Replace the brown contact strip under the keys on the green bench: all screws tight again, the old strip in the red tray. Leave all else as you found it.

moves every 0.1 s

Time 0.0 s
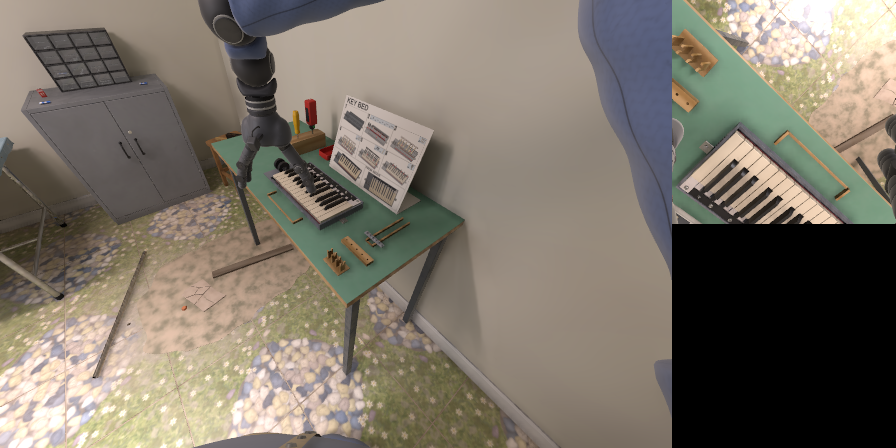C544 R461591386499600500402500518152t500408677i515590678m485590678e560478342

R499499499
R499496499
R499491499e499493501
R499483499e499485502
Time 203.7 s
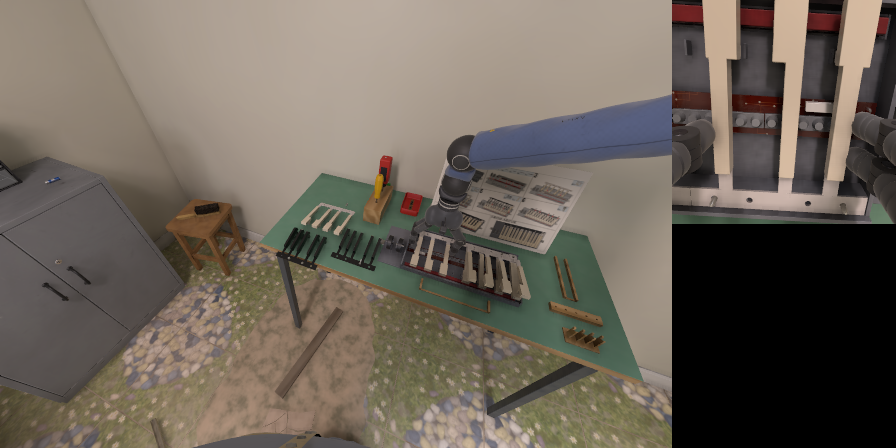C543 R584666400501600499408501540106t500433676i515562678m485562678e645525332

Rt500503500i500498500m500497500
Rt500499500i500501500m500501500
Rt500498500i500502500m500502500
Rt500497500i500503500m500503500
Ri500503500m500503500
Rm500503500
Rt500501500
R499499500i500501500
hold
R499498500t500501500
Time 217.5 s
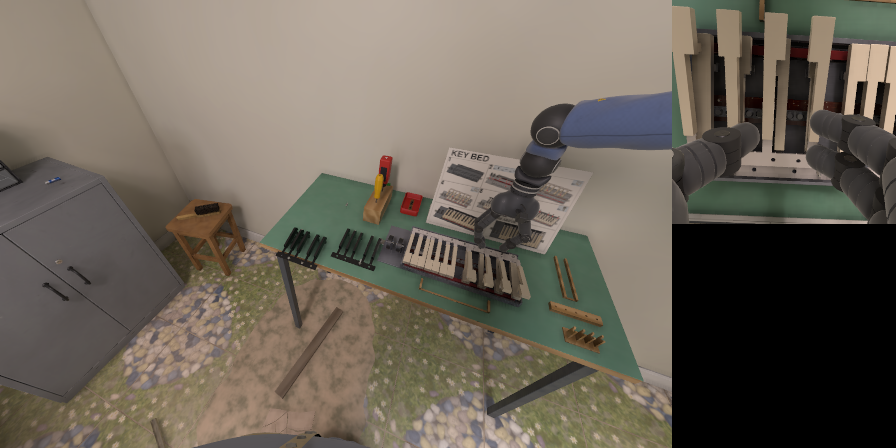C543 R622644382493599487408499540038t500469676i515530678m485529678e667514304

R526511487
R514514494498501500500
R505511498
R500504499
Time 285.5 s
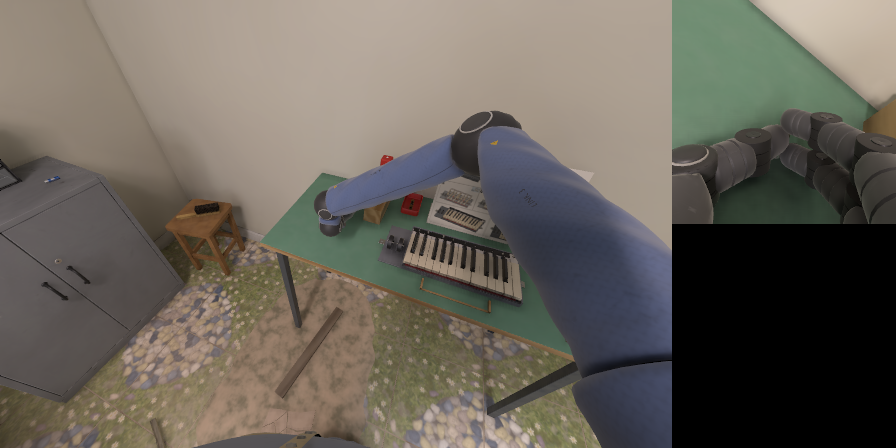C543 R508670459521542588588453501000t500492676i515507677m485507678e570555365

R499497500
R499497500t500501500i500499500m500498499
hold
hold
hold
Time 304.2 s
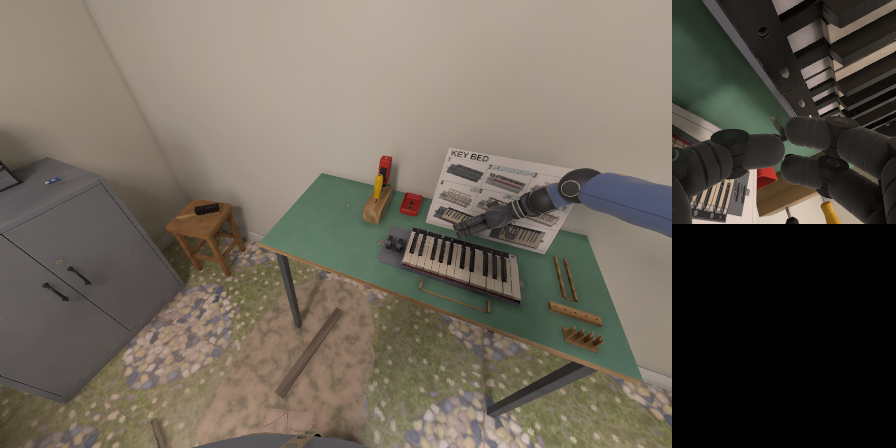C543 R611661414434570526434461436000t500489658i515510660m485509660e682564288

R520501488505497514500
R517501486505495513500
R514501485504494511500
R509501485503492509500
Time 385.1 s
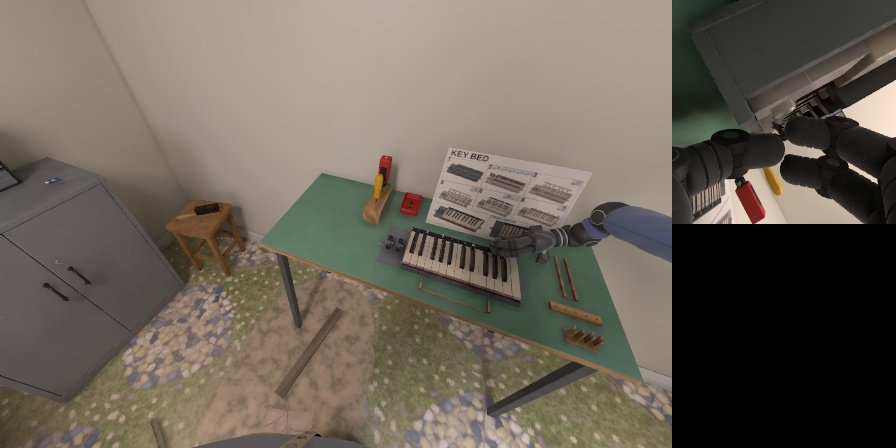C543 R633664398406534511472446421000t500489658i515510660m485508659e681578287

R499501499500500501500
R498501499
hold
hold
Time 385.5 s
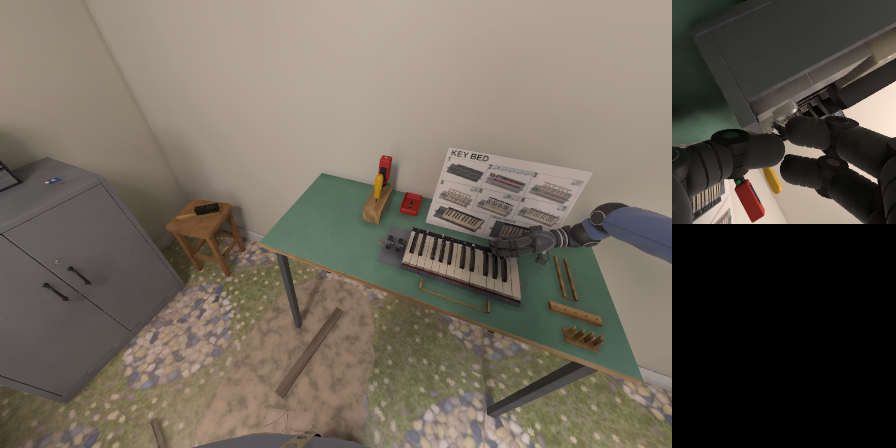C543 R634664398406533511472446420000t500489658i515510660m485508659e680578287

hold
R499501499
hold
hold
R499501500
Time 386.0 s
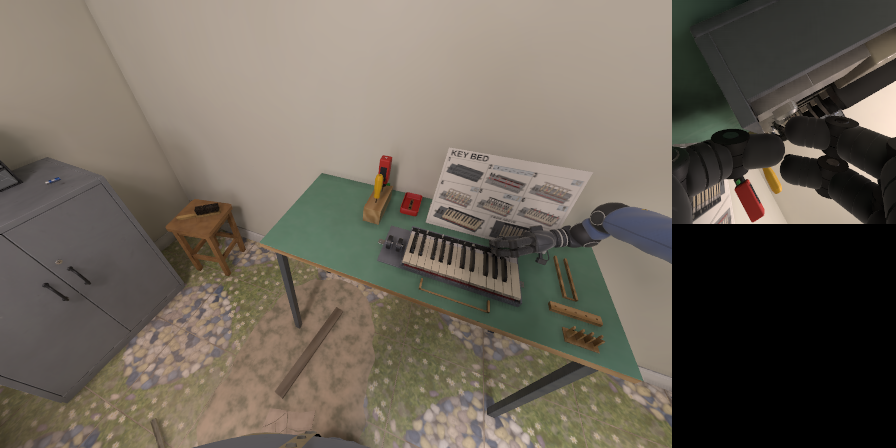C543 R634664398406533511472446420000t500489658i515510660m485508659e680578287

R500501500
hold
hold
hold
Ri500499499
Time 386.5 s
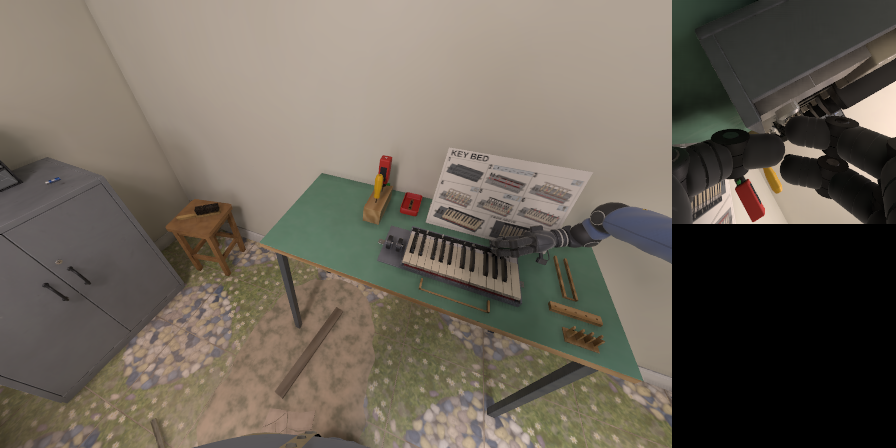C543 R634665398406533511472446420000t500489658i515510660m485508659e680578288

Rt500501500i500499500
Rt500498500i500502500m500502500
Rt500497500i500503500m500503500
Rt500495500i500504500m500505500
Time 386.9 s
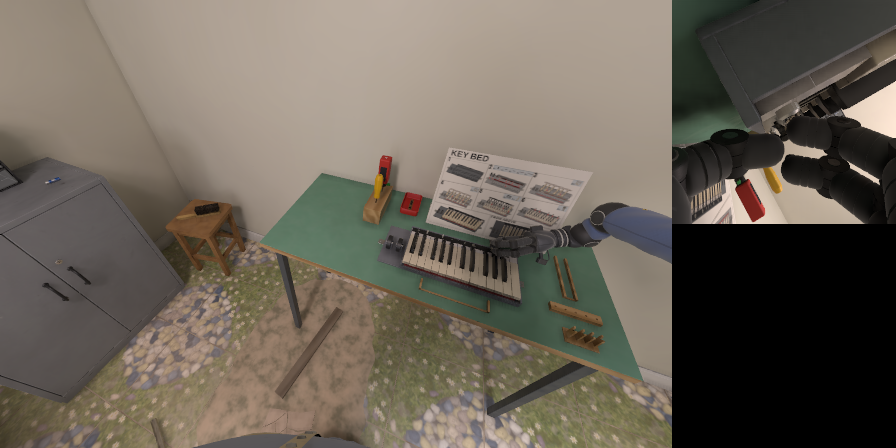C543 R634665398406533511472446420000t500488658i515512660m485510659e680578288

Rt500493500i500505500m500506500
Rt500493501m500505501
Rt500494501m500504501
Rt500495502
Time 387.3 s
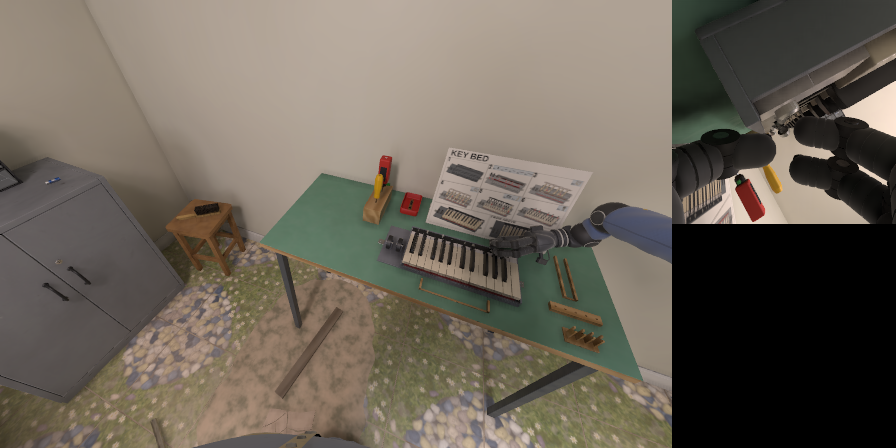C543 R634664398406533511472446420011t500482658i515516660m485516660e680578288

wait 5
R498500499t500499501
hold
Rt500500501
hold
hold
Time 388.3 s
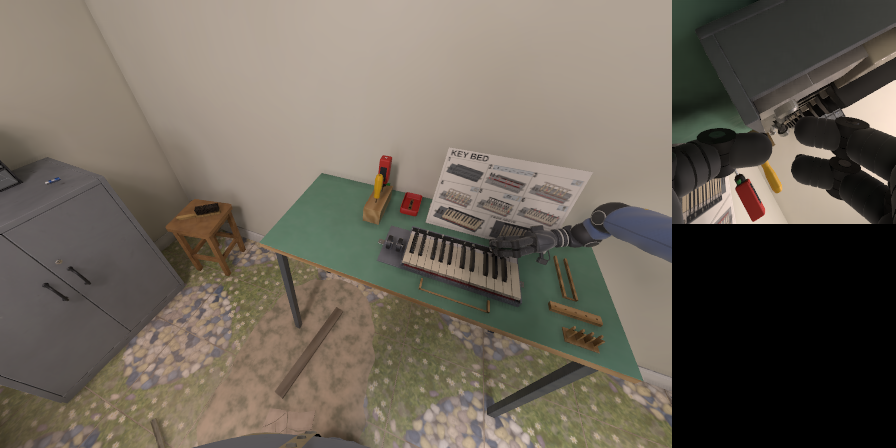C543 R634664398406533511472446420014t500480659i515516660m485517660e680578288

R498498499t500501501
R499494499
R502489499
R503486499499501499500t500501499
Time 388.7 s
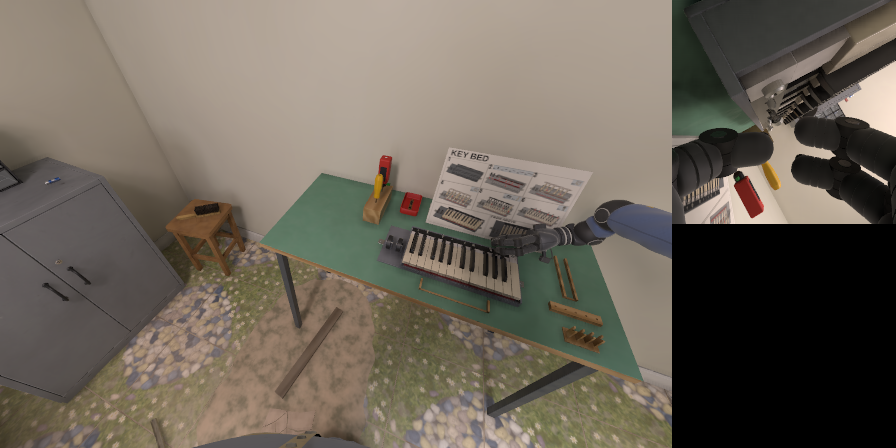C543 R635661398406533511472446421013t500481660i515516660m485517660e681577287

R500485498496505495500
R497485497494509490500
R496486497493511488500
R495489497492511487500
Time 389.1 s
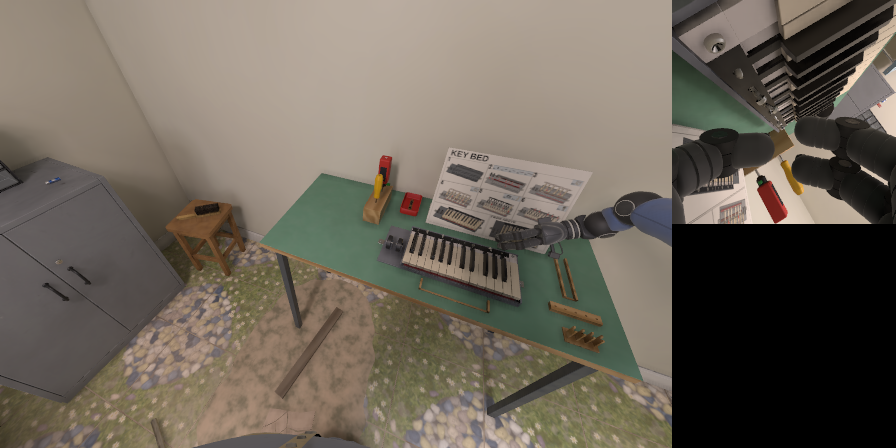C543 R635656397414548519454444431013t500482659i515517660m485517660e687575274

R494492499491512487500
R494494499491512487500
R494495499492512487500
R494494500492512486500
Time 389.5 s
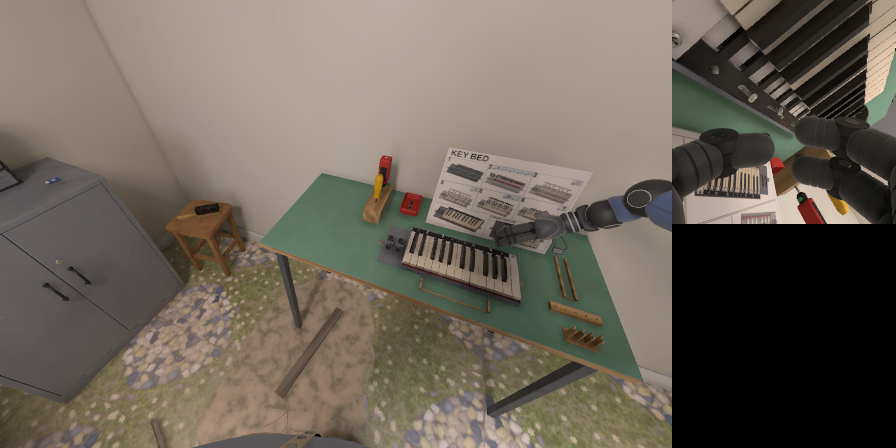C543 R633654397430567526431448449013t500482659i515517660m485517660e690572265

R494494499491511486500
R493494499491511487500
R492495500491511487500
R493495500491511487500
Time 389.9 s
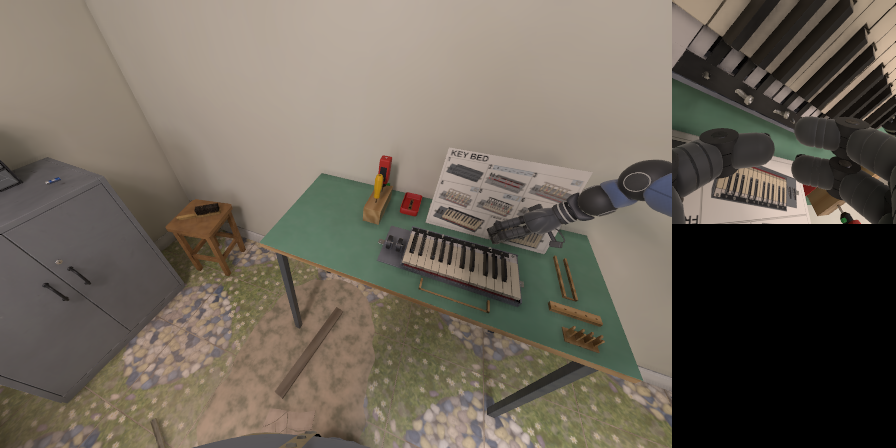C543 R631652396450582527415458469013t500482659i515517660m485517660e691568266

R493495500491512486500
R493495500491512486500
R493495500491511486500
R493496501491511486500e491488527
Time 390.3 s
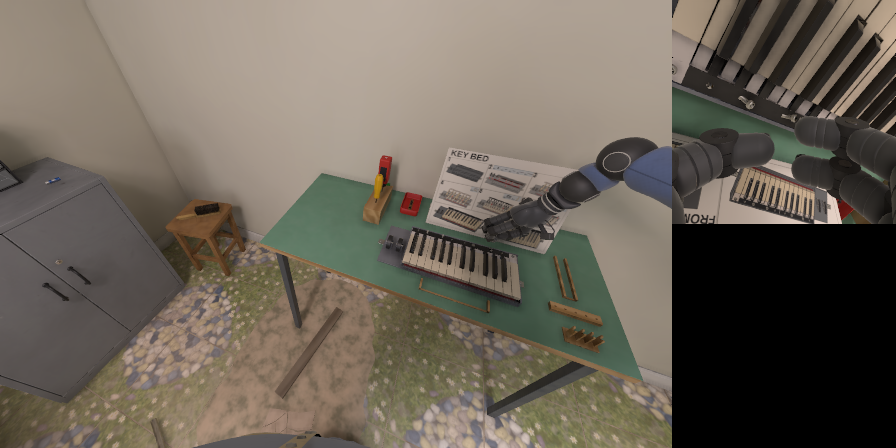C543 R629650396473593523404474490013t500481659i515517660m485517660e688565274

R493496501491511487500e490478531
R493497501491510488500e489471531
R494497500492509489500e489474528
R495496500493508490500e489475524
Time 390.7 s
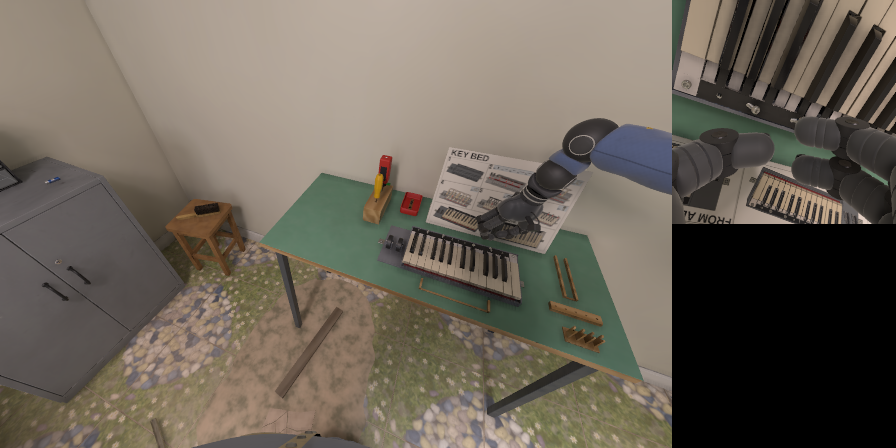C543 R627649396492599515401491507013t500482659i515517660m485517660e683554288

R495498500494507492500e489476521
R496498500494506492500e488479521
R498498501496504495500e494487510
hold
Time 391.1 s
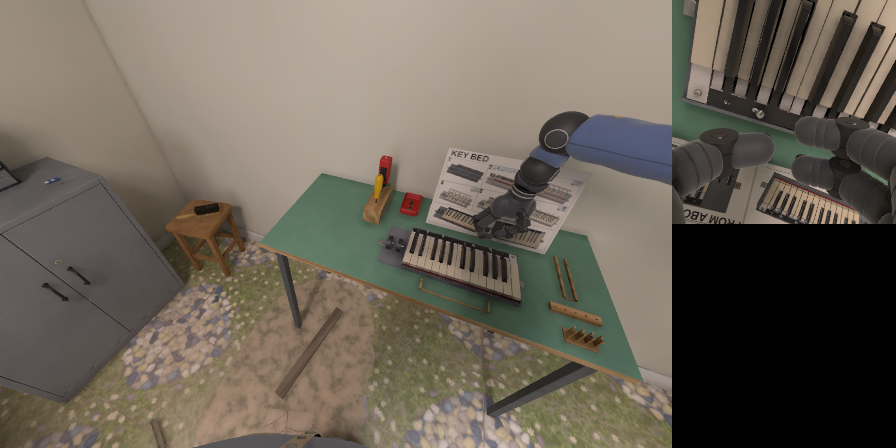C543 R627648396501600509401500515013t500482659i515517660m485517660e678544297

hold
hold
R498500500
hold
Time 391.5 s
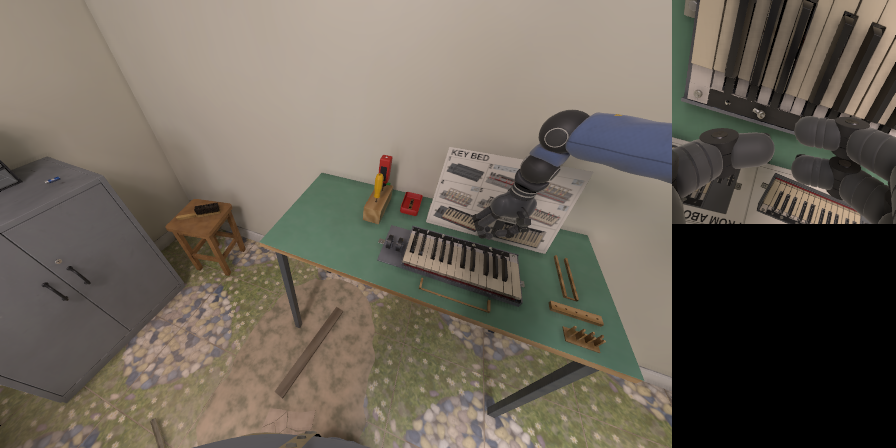C543 R627647396501600509401500515013t500482659i515517660m485517660e677544297

Rt500497503i500503503m500503503
Rt500482514i500518514m500518514
Rt500458521i500545521m500545521
Rt500441515i500560515m500560515
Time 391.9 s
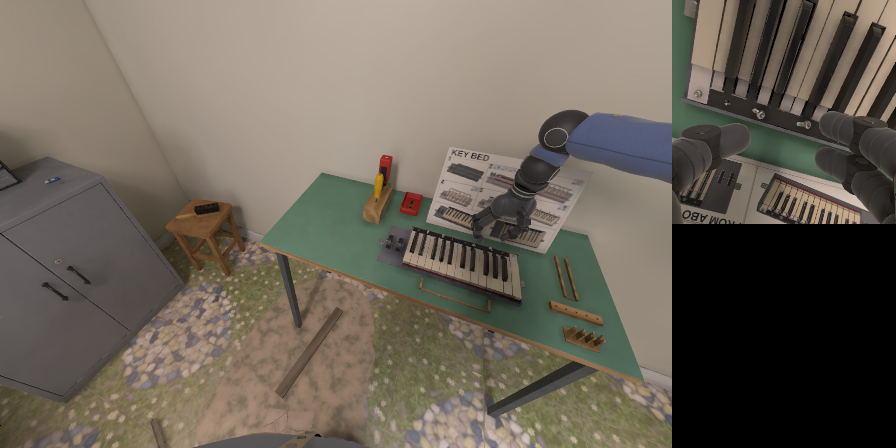C543 R627647396501600509401500515073t500452678i515547680m485548679e677544298

Rt500450504i500553503m500553503
Rt500470498m500530497
Rt500485497i500514497m500513497
Rt500493498
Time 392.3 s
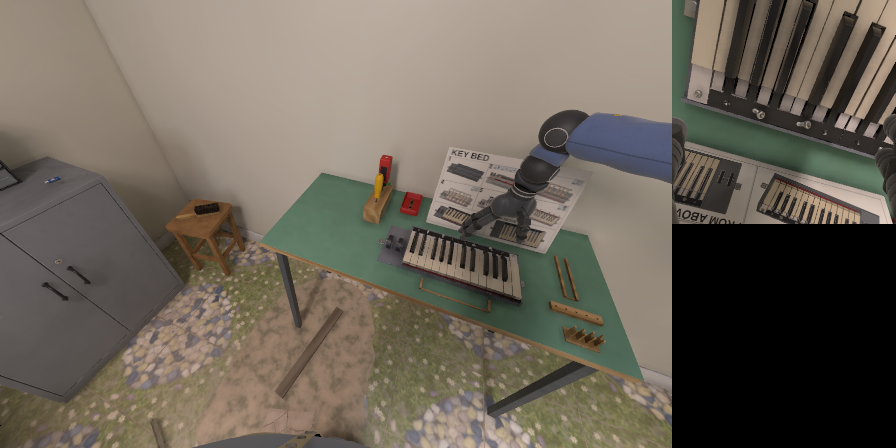C543 R627647396501600509401500515152t500410678i515590679m485589679e677544298

Ri500502499m500502499
R496495502t500508499i500491499m500493499e503496495
R491486505t500512500i500488500m500489500e499485500
R484480509501501499500t500510499i500489499m500489499e494476506
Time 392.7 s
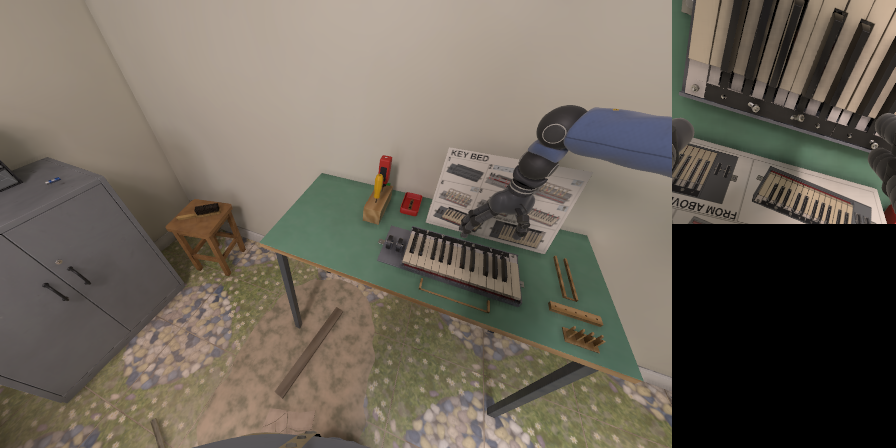C543 R624644397501600509401500515140t500418677i515580678m485580678e676541299

R479481512501502499500t500508499i500489499m500489499e490468509
R475484514501502500500t500507500i500489500m500489500e486465512
R474485516501502500500t500507500i500488500m500488500e484466513
R474486516501502500500t500506500i500487500m500487500e484474514
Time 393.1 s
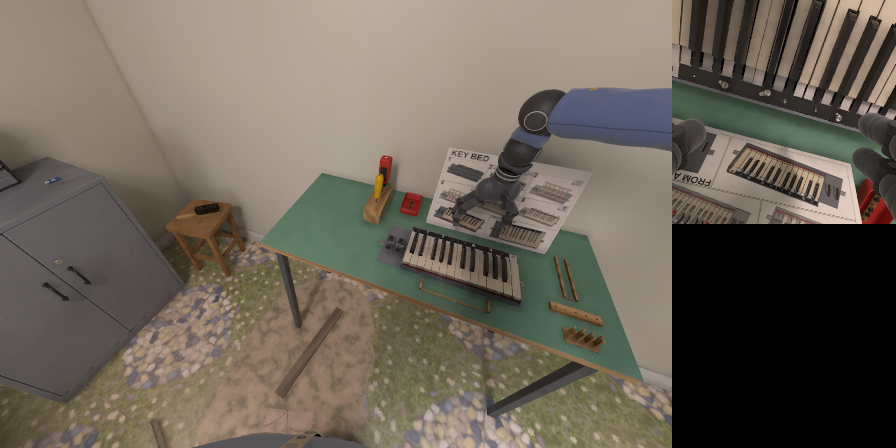C543 R613637404502599511402500518117t500427677i515566678m485566678e668525307

R474487517502503500500t500507499i500488500m500488500e487487513
R473488517502503500500t500507499i500488500m500488500e488494513
R473489517502502499500t500508500i500488500m500488500
R472489517502502499500t500509500i500488500m500488500
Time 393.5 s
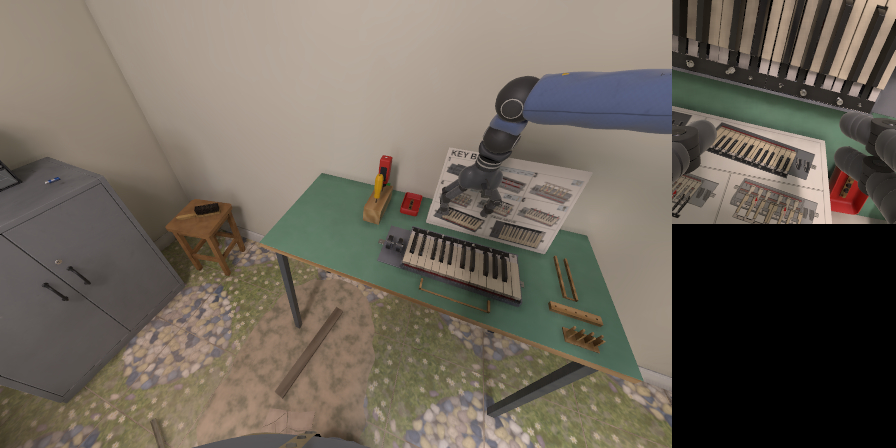C543 R602632411504599513403501522093t500436676i515551678m485551678e660520315

R472489516501502500500t500510500i500489500m500489500
R472489516501502500500t500510500i500495500m500495500
R473489517502502500500t500510500i500496500m500496500e486495513
R472490517502502499500t500511500e483487512
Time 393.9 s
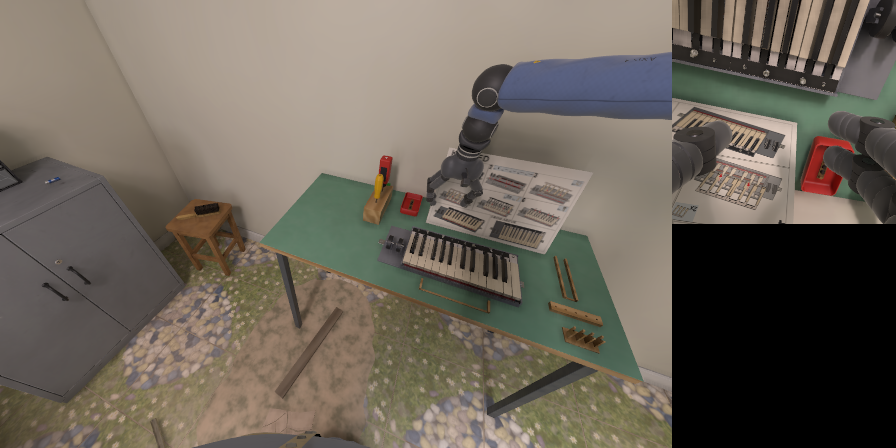C543 R590627418504599515403500526072t500449677i515543678m485543678e651517323

R472489516502502499500t500502500i500496500m500496500e479480512
R472489517502502500500t500511499i500489499m500489499e480484511
R473488517502502500500t500501500i500499500m500499500
R473489516502502500500t500511499i500495499m500495499
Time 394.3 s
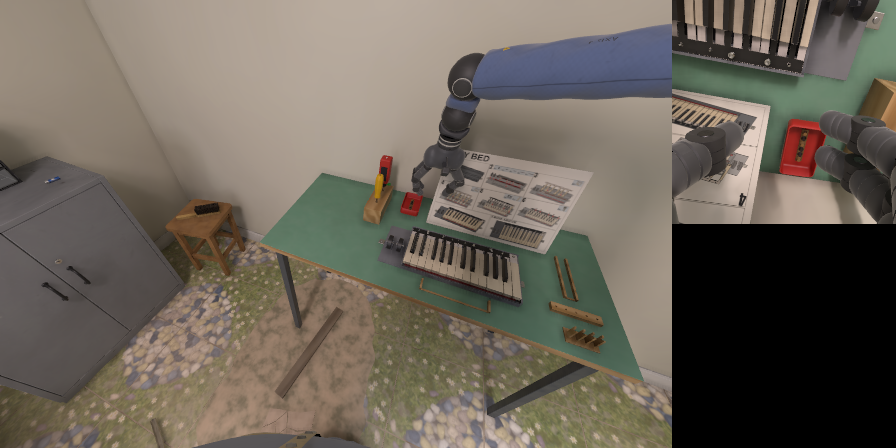C543 R578622426505598517404500529059t500456676i515538678m485538678e640510330

R474488517502503499500t500500501i500505501m500505501
R473490518
R473491519501502499500e480497513
R473492519502503499500i500502500m500502500e481496511
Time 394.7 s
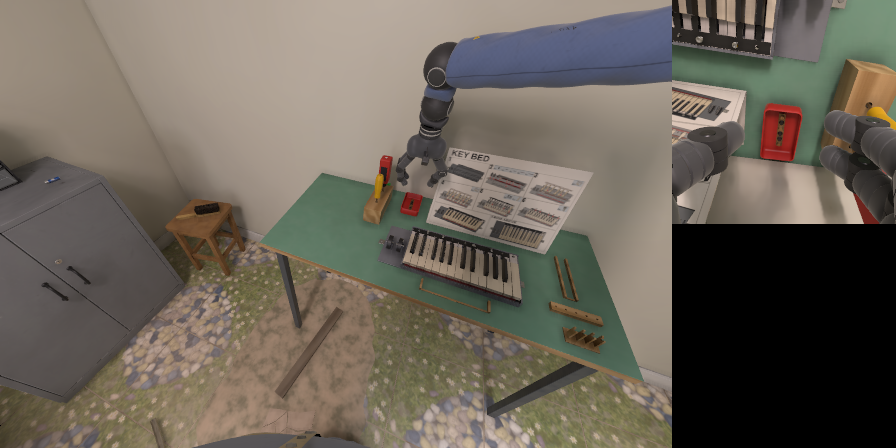C543 R566618434507598519405501532062t500457677i515541678m485541678e629509338

R472492519e480497511
R473493519502502500500e480498511
R474493520502502500500
R474494521502502499500
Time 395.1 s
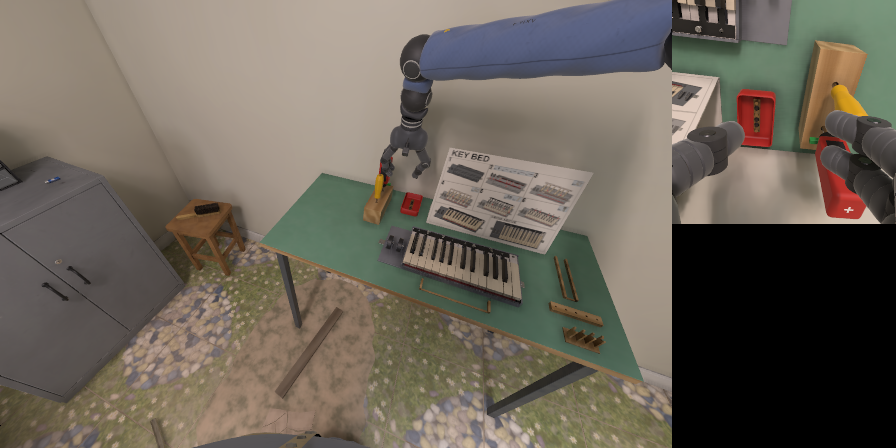C543 R555615443508598521407500536062t500457677i515542678m485542678e616507344

R473495521502503499500e473493510
R473496521502503499500e470487508
R474497521502502499500e473494508
R478502521502501499500e479504509
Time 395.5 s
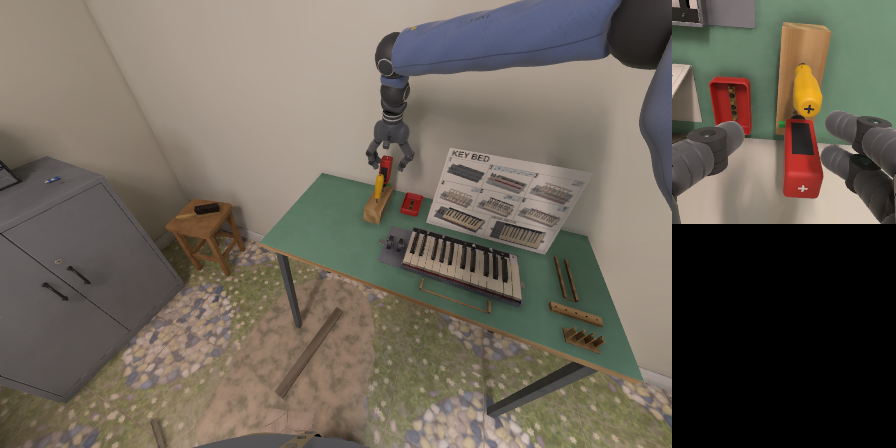C543 R544614452510597522408501539063t500457677i515542678m485542678e600505350

R485508519502501500500e486508508
R491509513502501500500e495508505
R496505505
hold
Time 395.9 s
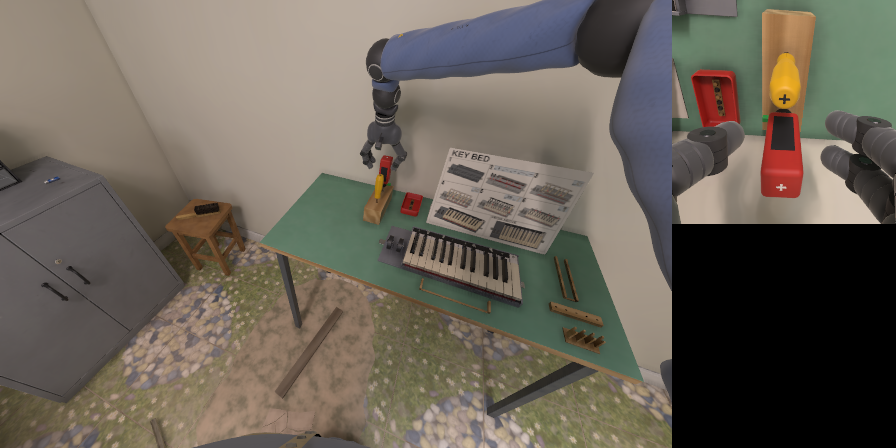C543 R541617457510597524408500540063t500457677i515542678m485542678e594508353

hold
hold
hold
R502506507498500500500t500501500i500499500m500499500
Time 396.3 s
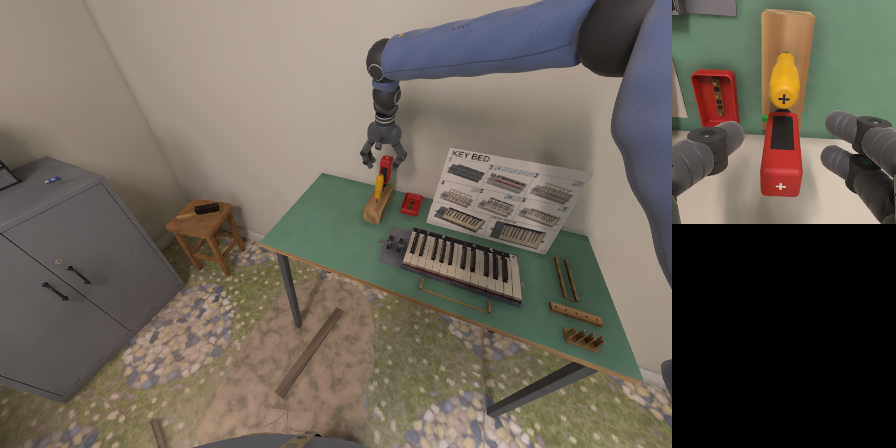C543 R541617457510597524408500540063t500457677i515542678m485542678e594508353

R506514516497500501500t500505499i500497499m500497499
R509522523496500502500t500502500i500498500m500498500
R511526525495500502500t500505499i500496500m500496500
R509526521497500501500t500499500i500499500m500499500
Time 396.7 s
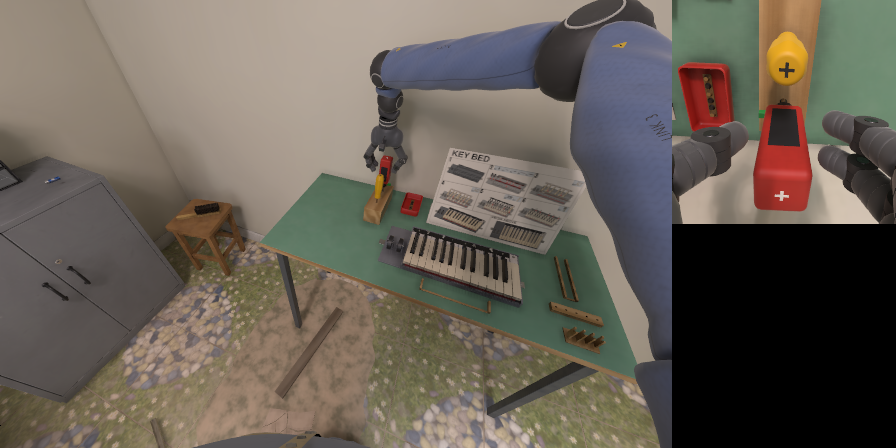C543 R545627467507598516408500540055t500461676i515539678m485539678e587517358

R506524515499500501500
R504520509500500500500i500501500m500501500
R502516506e500509502
R499509502
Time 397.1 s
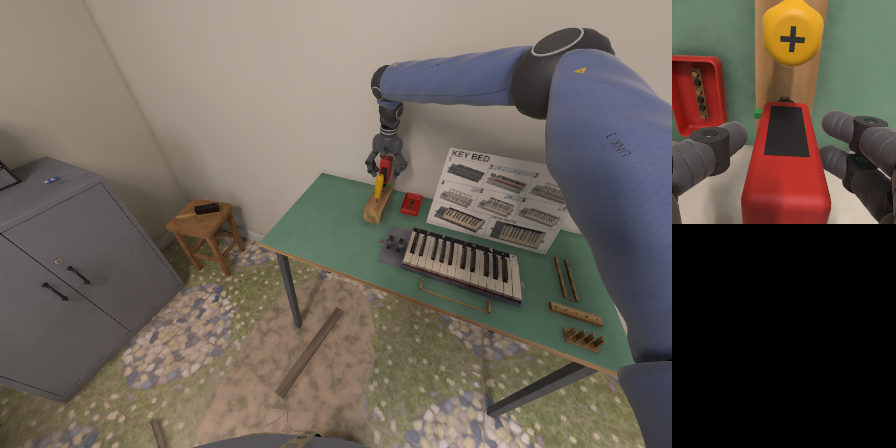C543 R547636471507599515408500540057t500459677i515539678m485539678e582525360

R499502500
hold
hold
R499499500t500504500i500496500m500496500
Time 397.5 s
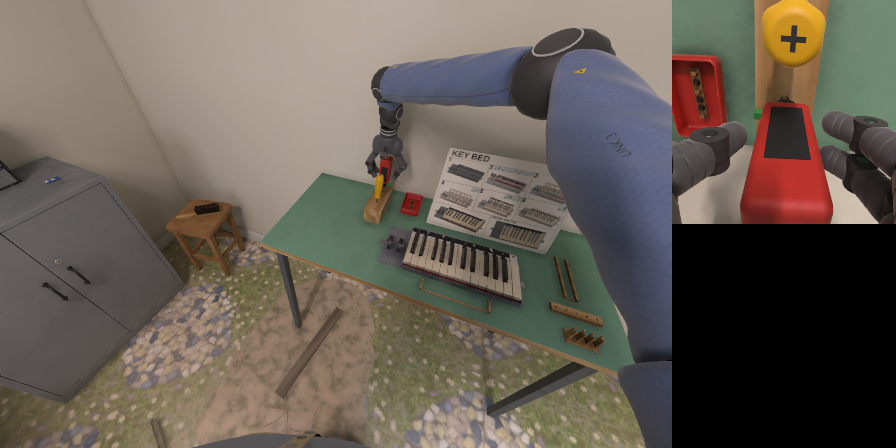C543 R547636471507598516408500540057t500459677i515539678m485539678e583525360

R499499501t500505500i500495500m500495500
Rt500505500i500495500m500495500
Rt500505500i500495500m500495500
Rt500505500i500495500m500495500
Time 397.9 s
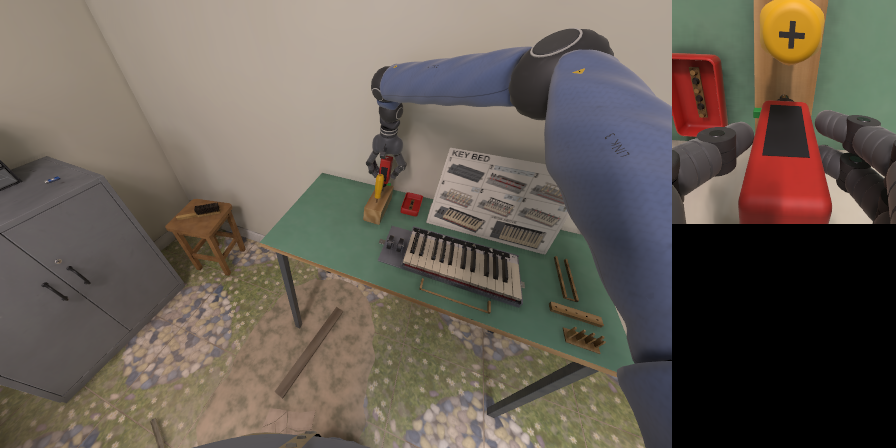C543 R547636471507598516408500540045t500466677i515533678m485533678e582525360

Rt500505500i500495500m500495500
Rt500505500i500495500m500495500
Rt500500499i500499500m500499500
Rt500510497i500493498m500493498
R499500499t500521492i500485495m500485495
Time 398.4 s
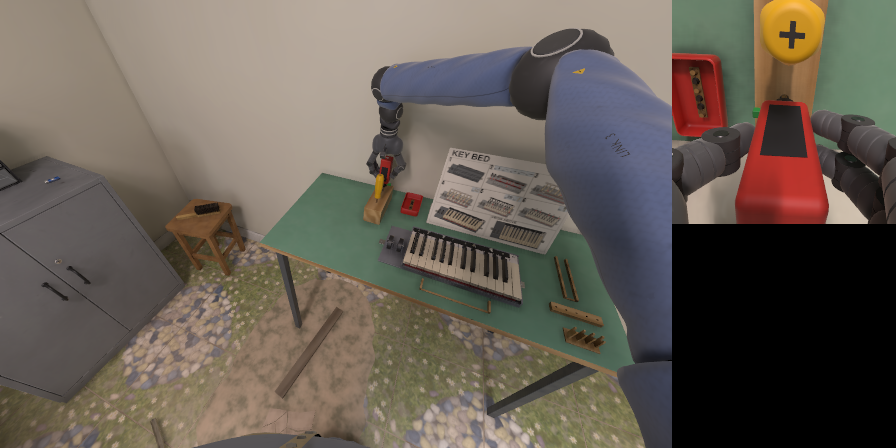C543 R547636471507598516408500540038t500469676i515529678m485529678e582525360

Rt500530489i500478493m500478493
R499497499t500528489
R499486499i500478493m500478493
R499474500
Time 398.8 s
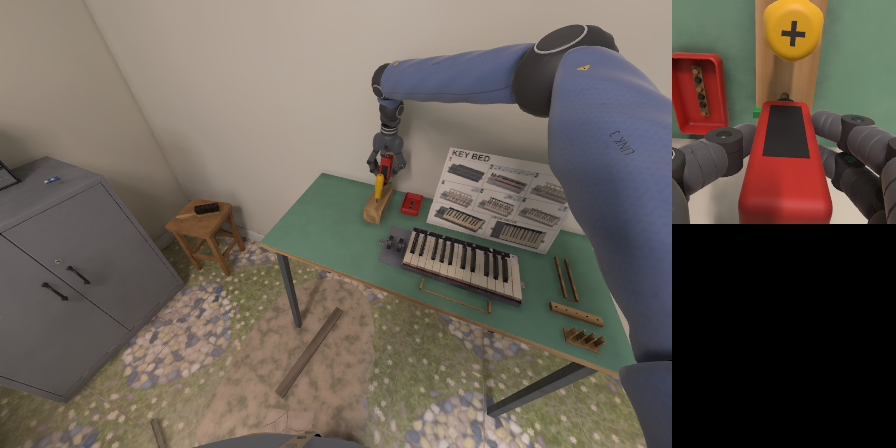C543 R547632471507598516408500540036t500471676i515529678m485529678e583524360

R499464499
R498460499
R498462500
R498471500
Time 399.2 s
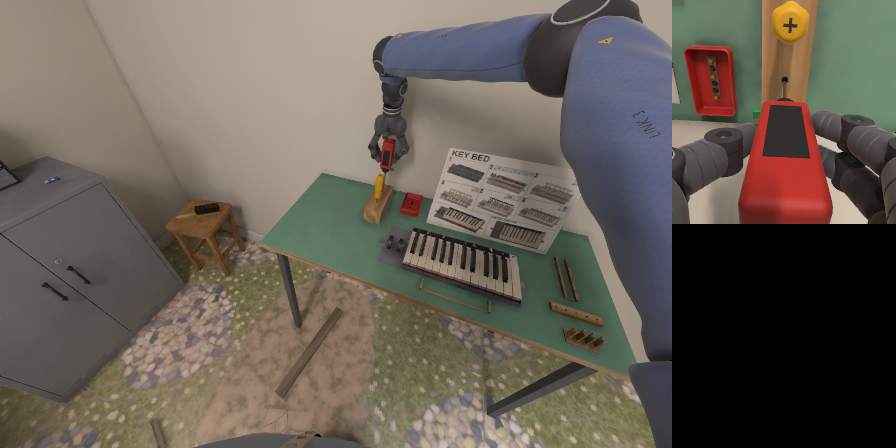C543 R547617471507598516408500540036t500471676i515529678m485529678e582516358

R499484500e501490497
Re503494498
R499499499
hold
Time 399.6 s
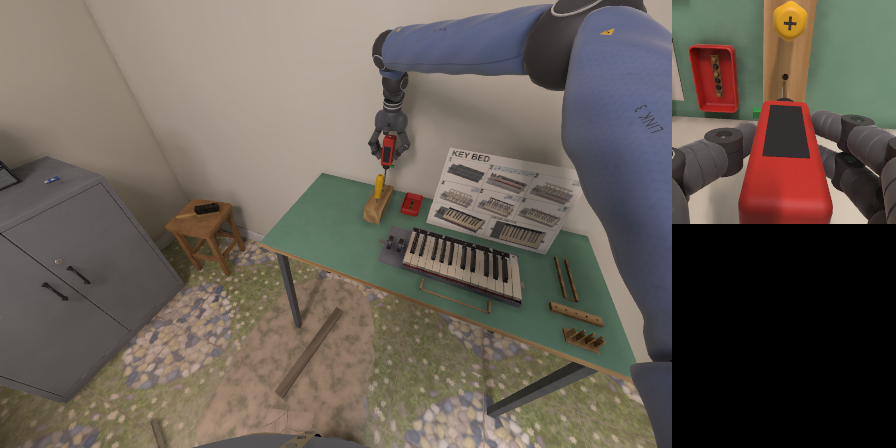C543 R547615471507598516408500540036t500471676i515529678m485529678e581513358

hold
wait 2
R498498498
hold
hold
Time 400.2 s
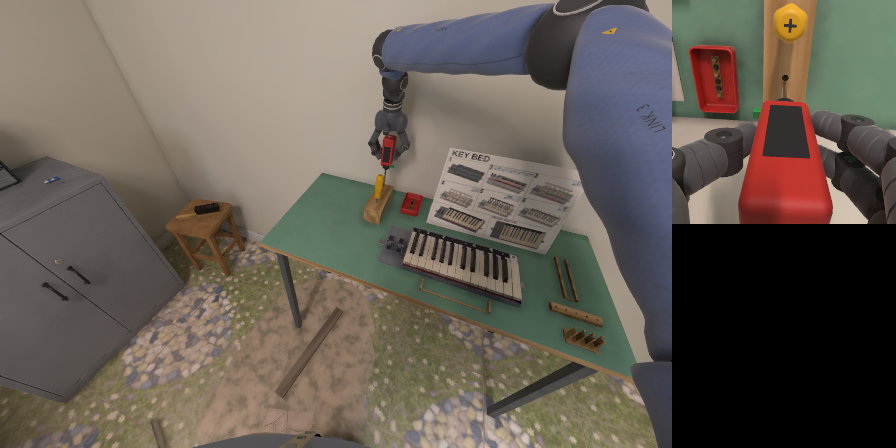C543 R547615471507598516408500540036t500471676i515529678m485529678e581513357

R499498500
hold
R500493496500499500500
R502484489500496500500
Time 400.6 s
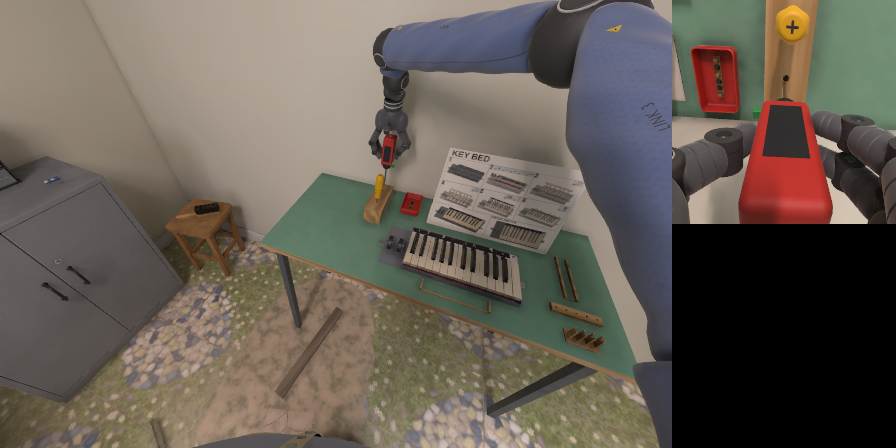C543 R547613469507598516408500539036t500471676i515529678m485529678e582512357

R506475479500491500500
R509471467500486500500
R508475458500482500500e552469472
R502485452499480500500e550474471
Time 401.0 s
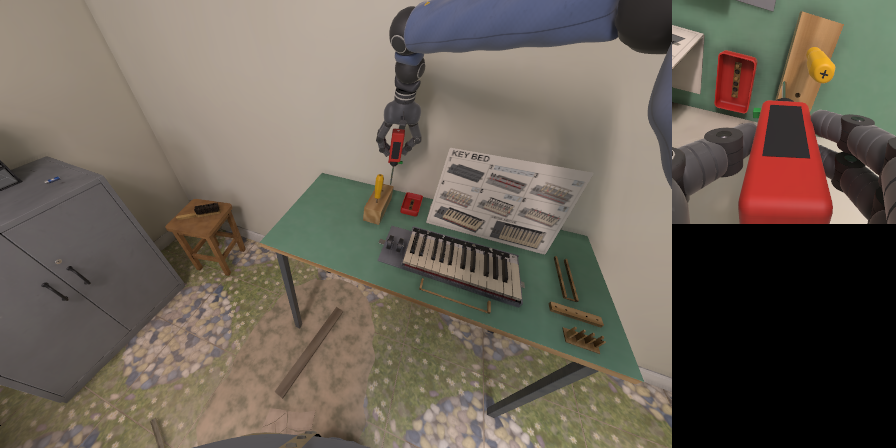C543 R551603455504598518401501517036t500471676i515529678m485529678e598500349

R494496450499479501500e547483473
R489504449499479501500e543490476
R487509450498481500500e537494479
R485513451498482500500e532498482
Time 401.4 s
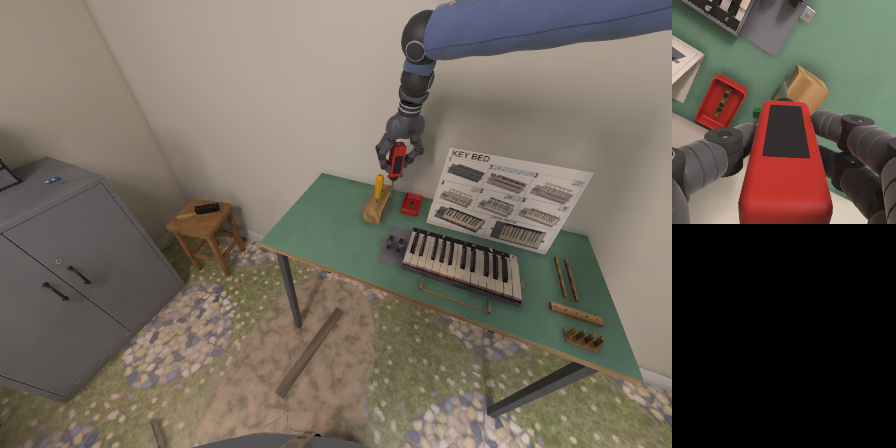C543 R547605433498598518401501486036t500471676i515529678m485529678e615494339

R484514453499482501500e530500483
R485514452499481501500e529500483
R485513452499481501500e526500484
R485513452498482501500e523502486
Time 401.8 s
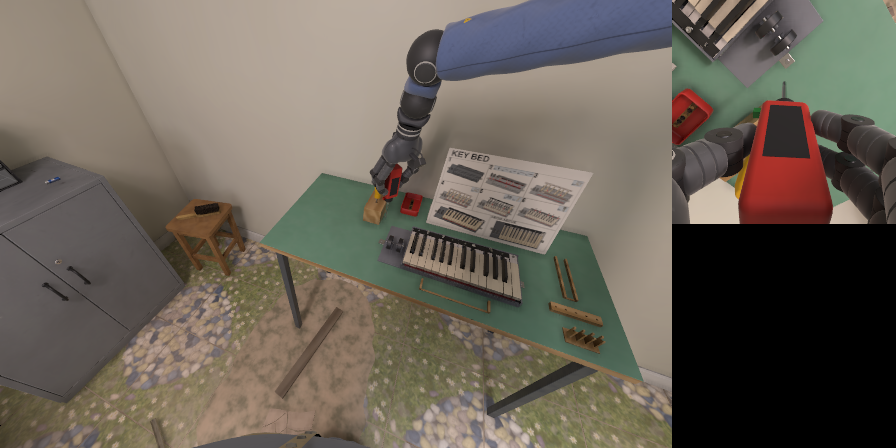C543 R541611412493598517409501459036t500471676i515529678m485529678e624493333

R485513452498482500500e522503487
R485513451499482500500e521502487
R486513451499482501500e520501486
R487512452499482501500
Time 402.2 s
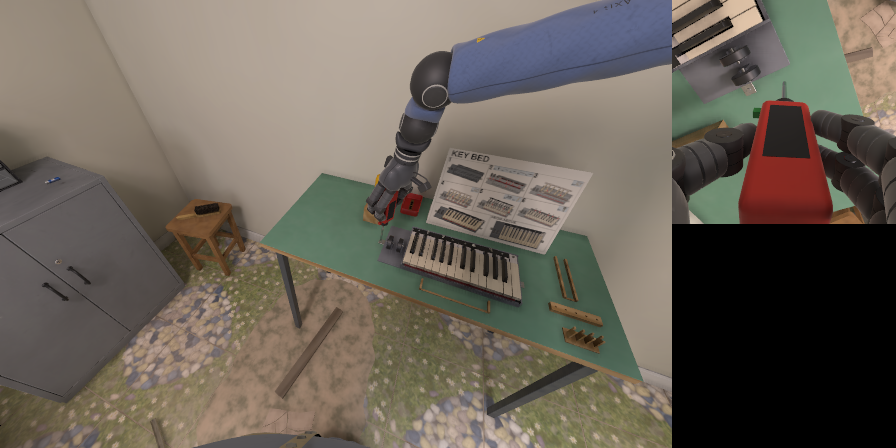C543 R535617390489598514423501436036t500471676i515529678m485529678e630493329

R487513452499482500500
R488515454499482500500e513507493
R487518454498482500500e512507495
R487520455498482500500e511509497
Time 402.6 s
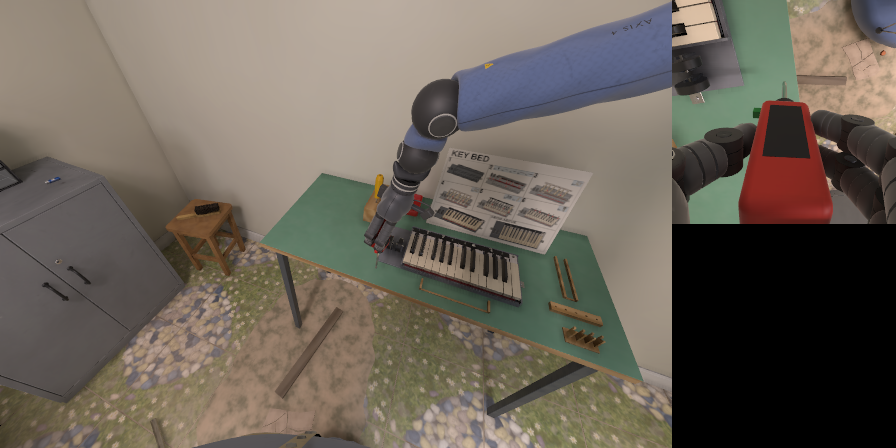C543 R530625369486599510444501417036t500471676i515529678m485529678e633495328

R489525459499483500500e509513500
R491531466499486501500e509518503
R493538477499490501500e506524508
R497546490e505533512
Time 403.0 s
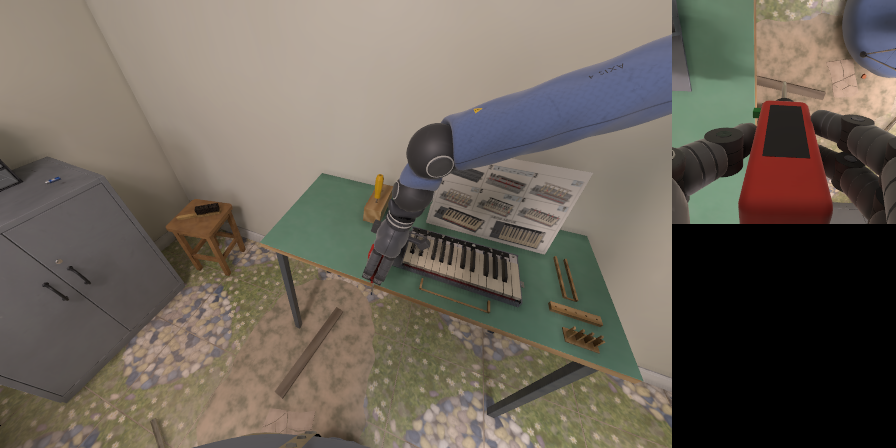C543 R527640356484599507461500408036t500471676i515529678m485529678e633502333

R499549499e504539513
R500549501e503540512
R500543500e503535509
R499534500e505527505
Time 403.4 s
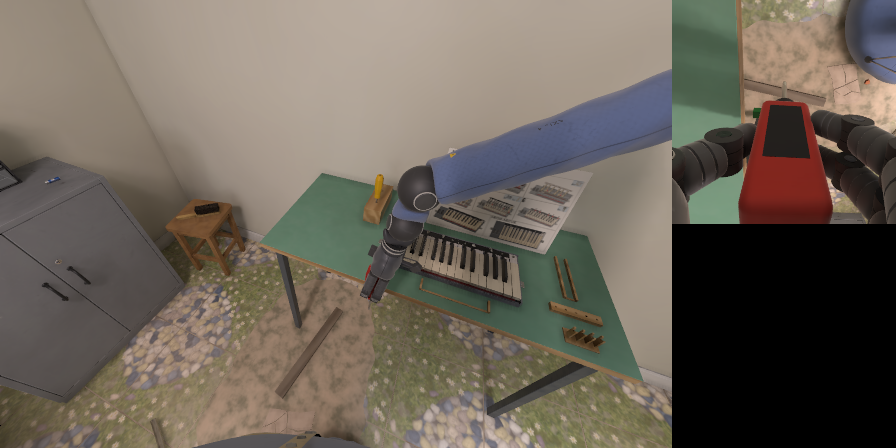C543 R527661356484599506461499408036t500471676i515529678m485529678e631519340

R500521500e507516500
hold
hold
hold
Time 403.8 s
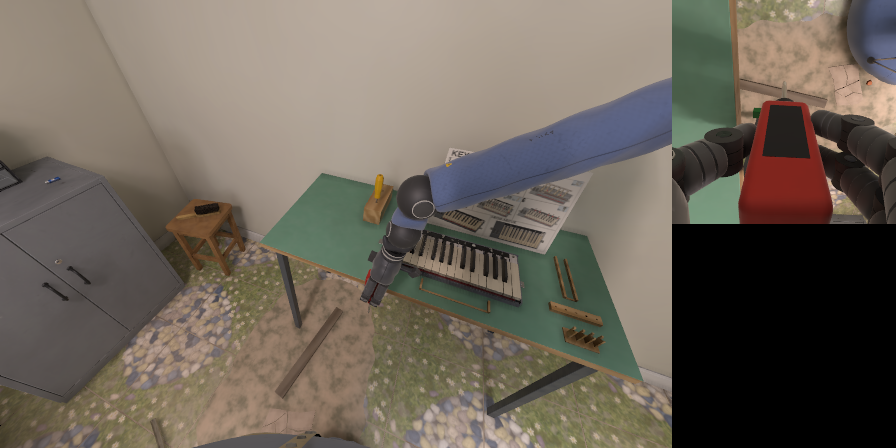C543 R527665356484599506461500408036t500471676i515529678m485529678e631523341

hold
hold
R499500501
R499501502
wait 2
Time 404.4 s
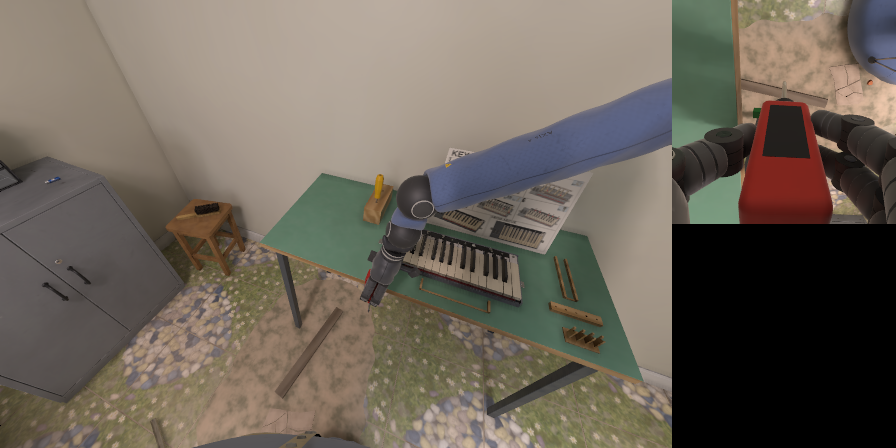C543 R527665357484599506460500408036t500471676i515529678m485529678e630523342

hold
R502498506t500526490i500477492m500477492
R504498511
R504499510499500500500
